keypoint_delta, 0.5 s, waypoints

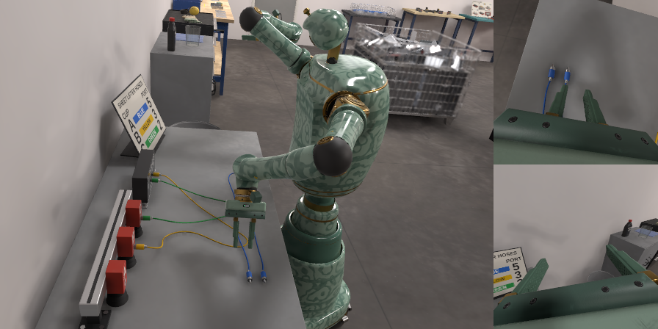R 53 352 1919, -87 16 46, 41 -24 88, 110. L 65 733 873, 2 83 -56, -100 -1 -4, 31. Base. Camera 813, 5 48 88, 99 -10 0

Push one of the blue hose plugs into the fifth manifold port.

R500500500 L511516493517500494515501507
